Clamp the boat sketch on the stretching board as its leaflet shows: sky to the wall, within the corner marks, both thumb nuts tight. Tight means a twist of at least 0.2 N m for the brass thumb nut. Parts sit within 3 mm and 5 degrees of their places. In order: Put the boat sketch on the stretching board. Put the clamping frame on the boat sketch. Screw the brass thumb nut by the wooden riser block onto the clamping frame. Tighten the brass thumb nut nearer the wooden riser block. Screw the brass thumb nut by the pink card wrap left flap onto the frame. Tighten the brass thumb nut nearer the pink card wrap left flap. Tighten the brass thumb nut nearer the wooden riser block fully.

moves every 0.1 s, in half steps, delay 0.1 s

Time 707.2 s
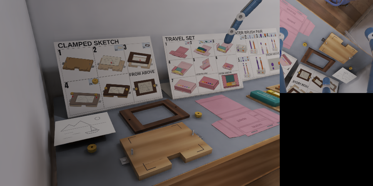C525 R570518353500600500414500448142t500418647i571541647m429541647e624451293

hold
B501503500
B503512500
B507525500
B510537501
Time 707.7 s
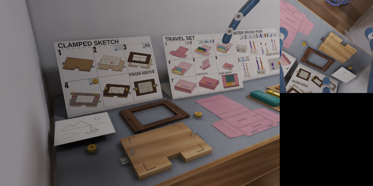C525 R567518352500600500414500448142t500418647i571541647m429541647e622451292

B512545501
B514552501
B515556500
B515557500
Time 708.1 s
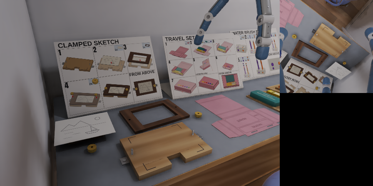C525 R547518346500600500415500448142t500418647i571541647m429541647e604451287

B515554501
B513548501
B511540500
B508529500
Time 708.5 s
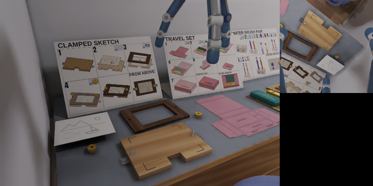C525 R526518340501600500415500448142t500418647i571541647m429541647e582451281

B505516500
hold
hold
hold
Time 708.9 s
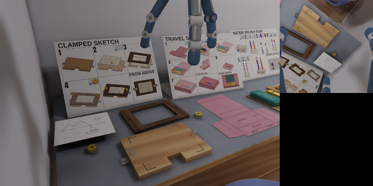C525 R520518339501600500415500448142t500418647i571541647m429541647e574451279

hold
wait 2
Rt500498499i502501499m498501499
Rt500491495i508505495m492505495
Rt500482488i517510489m483510489
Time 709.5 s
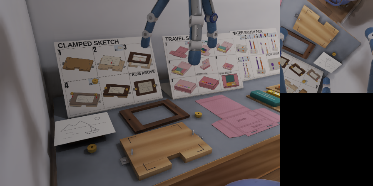C525 R520518339500600500415500448142t500418646i571541647m429541647e574451279

Rt500478484i521512485m479512485
Rt500482486i517510486m483510486
hold
hold
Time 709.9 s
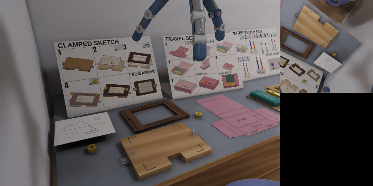C525 R520518339500600500415500448142t500394630i591553633m409553633e574451279

hold
hold
R485514508500508500500
R468530519500518500500
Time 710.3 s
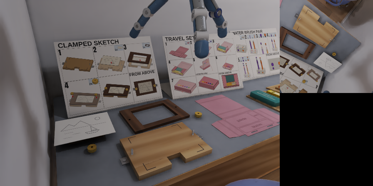C525 R520518339500600500414500448142t500391627i595555629m405555629e574451279

R453542527500528500500
R447546530500534500500
R449548529501536501500
R451546529501538501500
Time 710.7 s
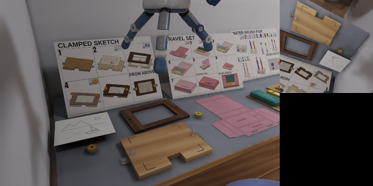C525 R510527344501600499405501467142t500391627i595555629m405555629e567452286

R454542526500538503500
R456540524500538503500
R458540524501538501500
R458538524501538501500
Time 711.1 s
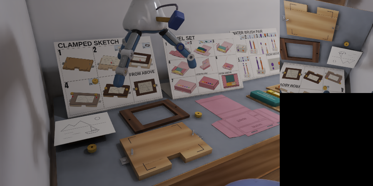C525 R501536350501600499400501494142t500391627i595555629m405555629e559453295

R460536523501538501500
R460536523501538501500
R463536522501536501500
R461536524501536501500
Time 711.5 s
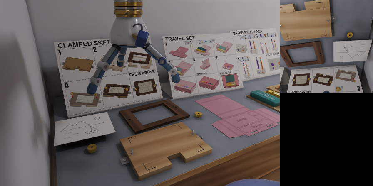C525 R492544354501600499402501522142t500391627i595555629m405555629e551456302

R463536522501538501500
R461536521501538501500
R461536521500538503500
R460536523500536503500
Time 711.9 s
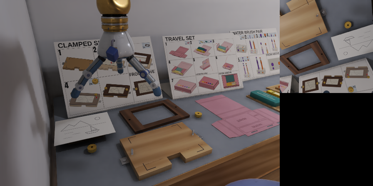C525 R484551359501600500412501548142t500391627i595555629m405555629e543461308

R460538523501536501500
R458538524501536501500
R458538524500538500500
R457540526500538500500
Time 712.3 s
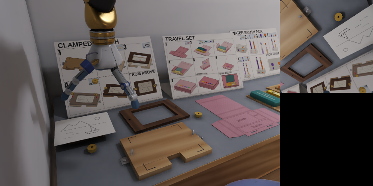C525 R476559364500600500428500570142t500391627i595555629m405555629e534467314

R453544527501538501500
R449546529501536501500
R444548530501536501500
R442550533501534501500
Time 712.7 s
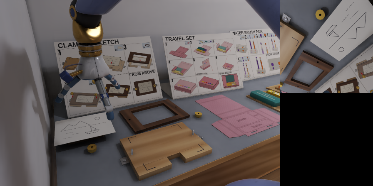C525 R465568370501600499450501586142t500391627i595555629m405555629e524476319

R446548532501522501500
R451542529
R463532522500502503500
R471524517
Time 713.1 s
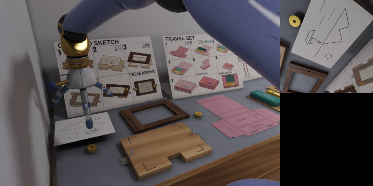C525 R454578376501600499462501592142t500391627i595555629m405555629e514491325

R485514510
hold
hold
hold
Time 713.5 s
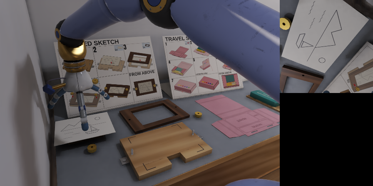C525 R452580378500600499462501593142t500391627i595555629m405555629e511497327

R500498500
hold
R500496500
hold
hold
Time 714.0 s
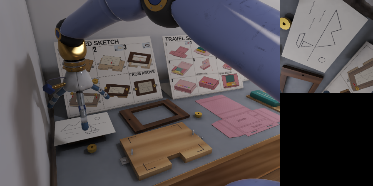C525 R451580378500600499462500593142t500391627i595555629m405555629e511496327

hold
R497520503503500500500
R496540504504500501500
R496550504
R500548503
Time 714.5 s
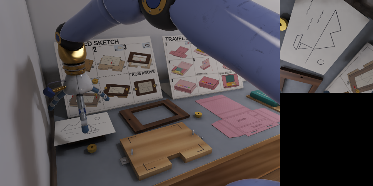C525 R451584378500600501462499593142t500391627i595555629m405555629e511498327

R501538501
R500530500
R500514500
R500504500
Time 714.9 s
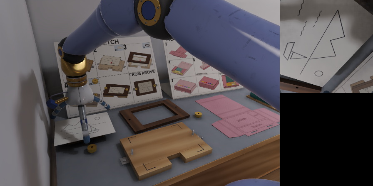C525 R451592379500600501462499593142t500391627i595555629m405555629e509501329

hold
R500500500t500503502i497498502m503498502
Rt500509507i492495506m508495506
Rt500512509i489493508m511493508
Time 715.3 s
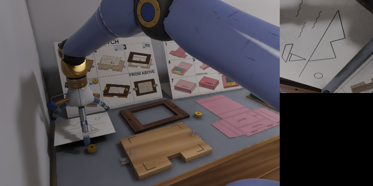C525 R451593379499600501462499593142t500392628i593554631m407554631e509502329

Rt500507505i495497503m505497503
Rt500505504i496498503m504498503
Rt500503503i497498503m503498503
Rt500503503
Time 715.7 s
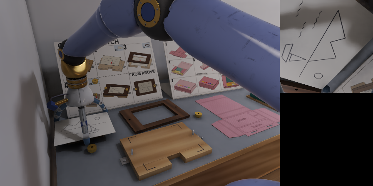C525 R451593379499600501462499593142t500402636i585549636m415549636e509502329

Rt500501500i496498502m504498502
Rt500502500i496498502m504498502
Rt500505503i494496504m506496504
Rt500505503
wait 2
R500494500
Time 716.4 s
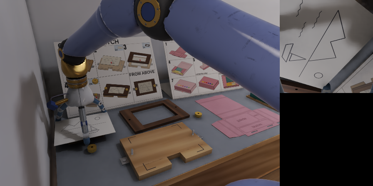C525 R451593379499600501462498593142t500403637i580547640m420547640e509501329

R500486500
R500472500
R504462498t500504502i499498501m501498501
R517456491500498500500t500503502
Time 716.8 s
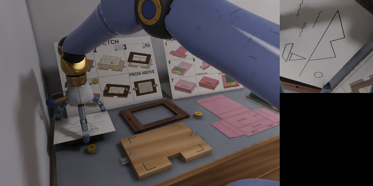C525 R451590379499600501462498593142t500403637i579547640m421547640e510500328

R533458485i500498500m500498500
R557472474i500499500m500499500
R575492466500498500500t500502501i501499500m499499500
R582502462
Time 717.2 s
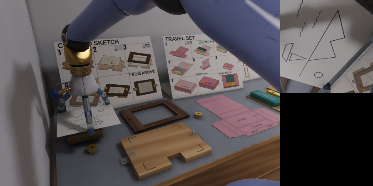C525 R457582376499600502461498592142t500403637i580547640m421547640e515489325

R582502462500498497500
R582502462500498497500i500499500
R582502462499496499500
R582502462m499499500
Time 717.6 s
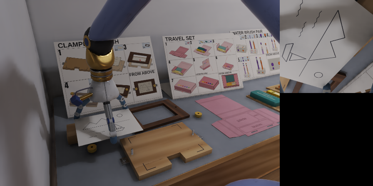C525 R475583368499600503460497591142t500403637i580548640m420548640e524476319

R578504463
R571508468499498499500m501498501
R564512472i499498501
R553516476
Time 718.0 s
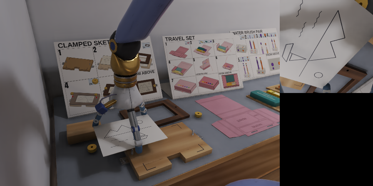C525 R491584360498600502458497591142t500403637i580548639m419548640e534467315

R545518479
R535518483
R528514488
R514508494
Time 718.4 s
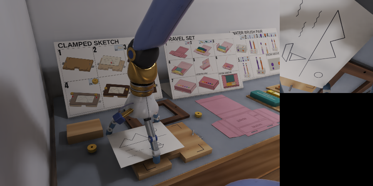C525 R501588356498600502458498591142t500403637i580548640m420547640e537465314

R504502498
R500500500500498497500
hold
R500500500500500500500
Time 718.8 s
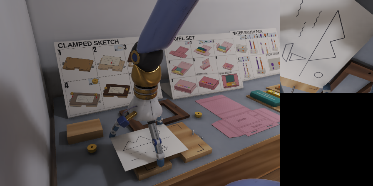C525 R502589355499600502457498590142t500403637i580548640m420547640e538465314

hold
hold
R516498509
R533496520504500501500
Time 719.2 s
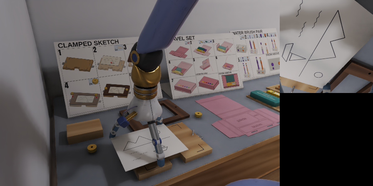C525 R502589355499600502457498590142t500403637i580548640m420547640e538465314

R548496528507500504500
R551498531509502505500
R546506527509502503500
R535516521507500501500
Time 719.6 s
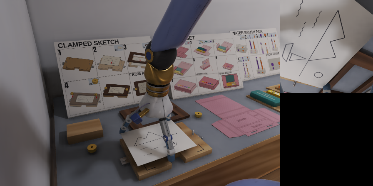C525 R511588360497600506458494590142t500403637i580548640m420547640e542463314

R520522513504500501500
R509524505
hold
hold
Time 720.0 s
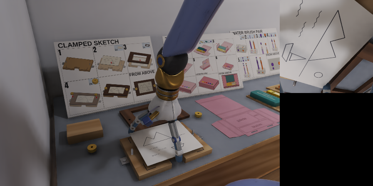C525 R516592363496600509458490590142t500403637i580548640m420547640e543464317

R500500500
hold
hold
R501504499
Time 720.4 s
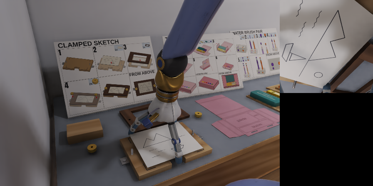C525 R516593363496600509458490590142t500403637i580548640m420547640e543465318

R500508497503498500500
hold
Ri500499500m500499500
Rt500500499i503500498m497501498
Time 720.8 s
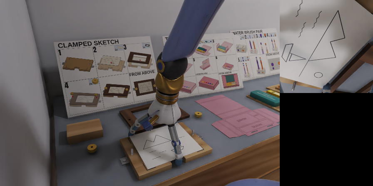C525 R516594363496599510457489590142t500403637i580548640m420547640e542465318

Rt500495496i508503495m492503495
Rt500493494i511505493m489505493
Rt500494495m491504494
hold
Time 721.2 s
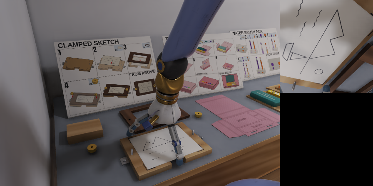C525 R516594363496599510457489590142t500398633i587550635m413550636e542465318

Ri502501498
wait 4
R500502500
hold
hold
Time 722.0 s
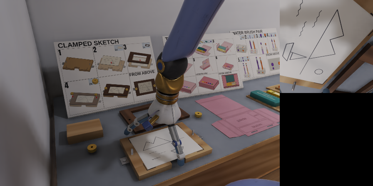C525 R516594363496599510457489590142t500395630i592553632m408552632e542465318

hold
R500478500
R501456501500498500500t500502502i497498502m501500500
R507438510500486500500t500508507i492495506m506497504
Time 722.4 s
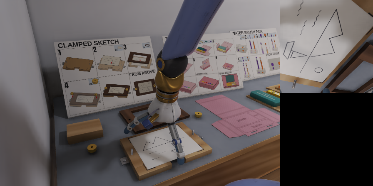C525 R515592363496599510457489590142t500395630i591553632m408552632e543464317

R515434519499470499500t500512509i489494508m510495506
R522450535497448497500t500512509i490494508m509495507
R530472544496432496500t500511507i490495507m508495506
R533490550496426496500t500510506i490494507m510494507
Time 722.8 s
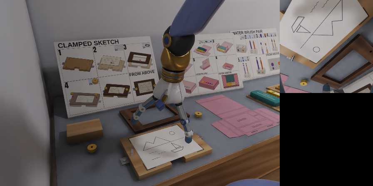C525 R519580368494600508434490575142t500408641i580546640m418548639e551460313

R534496548497424497500t500508505i490494505m511494507
R531500546498424496500t500507503i491494503m510494505
R530500544498424496500t500506502i492495502m509495503
R528500543498424496500t500506500i490495501m509495501
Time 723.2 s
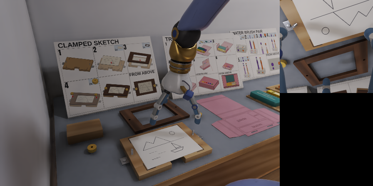C525 R526579378494600502405494529142t500419646i568539646m430541646e556462321

R528500543501424496500t500505500i489494500m511494500
R528500543501424496500t500506500i490494500m510494500
R530500544501424496500t500510500i490494500m510494500e515518528
R531502546503424497500t500509500i490494500m510494500
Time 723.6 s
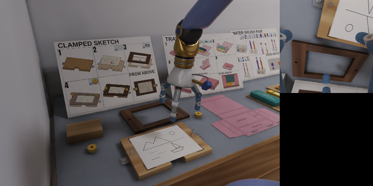C525 R531579387497600499403497475120t500427647i556532647m442533647e561466329

R533504547503426497500t500508500i490494500m510494500
R533508547503432497500t500508500i490494500m510494500
R531514546503440497500t500508500i489494500m511494500
R524518536503460497500t500509500i490495500m511494500
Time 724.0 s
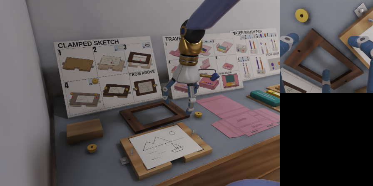C525 R538581397499600499428498430093t500439647i544525647m455526647e565471336

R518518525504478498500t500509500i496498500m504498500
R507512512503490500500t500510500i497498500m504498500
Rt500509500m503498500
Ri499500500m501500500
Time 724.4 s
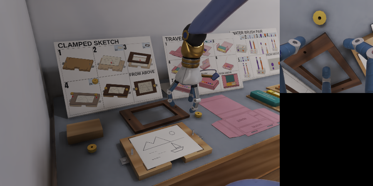C525 R541584401500600500440500420074t500451647i537521647m462522647e567474340

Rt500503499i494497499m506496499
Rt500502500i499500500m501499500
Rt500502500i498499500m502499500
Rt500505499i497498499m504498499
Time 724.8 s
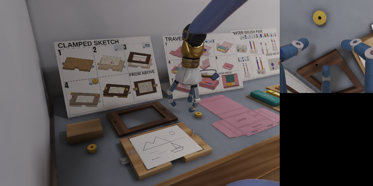C525 R541584401500600500440500420066t500456647i534520646m466520646e567474340

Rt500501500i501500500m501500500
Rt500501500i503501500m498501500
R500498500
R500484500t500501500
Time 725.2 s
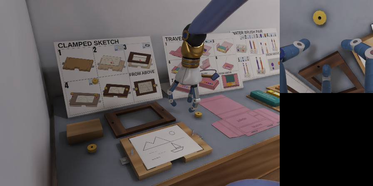C525 R541584401500600500440500420064t500458646i534520646m466520646e567474340

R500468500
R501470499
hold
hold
